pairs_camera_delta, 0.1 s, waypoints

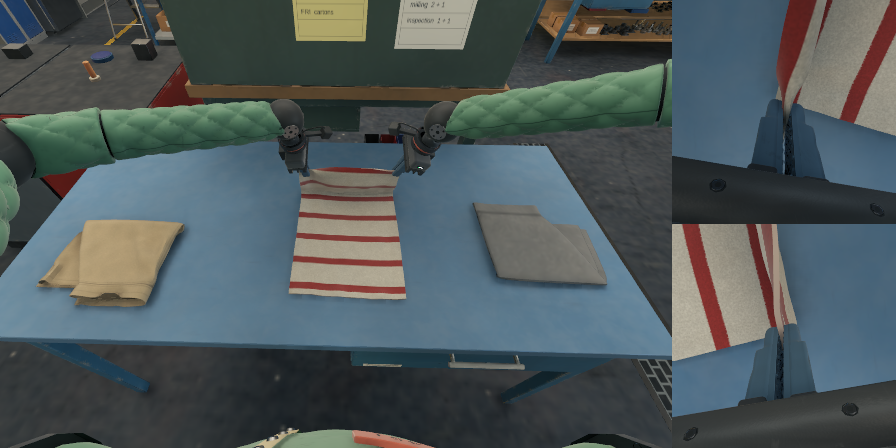R 172 -150 879, -34 38 86, 2 -91 40, 3. L -87 -152 897, 14 41 90, -1 91 -41, 4. Base. Head 0 50. Camera 1520, 0 -63 -77

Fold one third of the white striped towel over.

R: position x=+0 y=+21 z=-7 rotation rx=+3.5 ry=+0.0 rz=+0.0 grip=-3 | L: position x=+0 y=+17 z=-5 rotation rx=+0.7 ry=+0.1 rz=-0.1 grip=-4 | base forward=+0 left=-1 turn_left=+0.0 | head pan=+0.3 tilt=-0.1
